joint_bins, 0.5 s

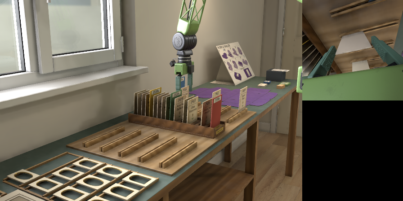R joints 2 56 106 0 18 -14, 841 -21 120, 0 0 -100, 22 -98 0, 104. Torso joints 816. Camera -266 1244 489, 71 -66 -24, -69 -73 -2

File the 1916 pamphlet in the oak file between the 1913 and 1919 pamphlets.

128 128 128 128 128 128 255 128
